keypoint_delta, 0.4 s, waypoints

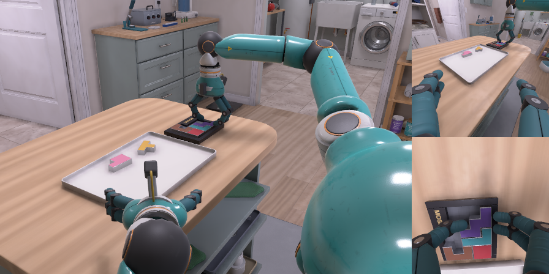R 17 439 1030, 1 100 -2, 85 -2 -53, 40, tips 0 -29 130, 12 28 131, -12 28 131. L -84 365 526, -15 34 93, 99 2 15, 126, tips 0 75 145, 12 -74 147, -12 -74 147. Base. Camera 461, 1 43 90, 100 -1 0

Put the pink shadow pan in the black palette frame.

R495485495496500502504500498t500500500i500500500m500500500 B500500500
